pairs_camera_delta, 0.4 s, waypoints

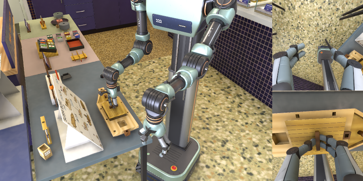R -139 91 1438, 0 78 62, -42 -56 71, 5, tips 0 -11 145, 12 11 146, -12 11 146. L 69 221 915, 2 80 59, -81 -33 49, 69, tips 0 44 146, 12 -42 147, -12 -42 147. Base. Camera 1024, -2 -81 -59

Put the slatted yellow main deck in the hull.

R: position x=-2 y=+0 z=+1 rotation rx=+0.0 ry=+0.1 rz=+0.0 grip=-5 thumb thumb_x=+0 thumb_y=+23 thumb_z=-13 index index_x=+0 index_y=-18 index_z=-9 middle middle_x=+0 middle_y=-19 middle_z=-9 | L: position x=+1 y=-2 z=+0 grip=+1 thumb thumb_x=+0 thumb_y=-1 thumb_z=+0 index index_x=+0 index_y=+0 index_z=+0 middle middle_x=+0 middle_y=+0 middle_z=+0 | base forward=+0 left=+0 turn_left=+0.0
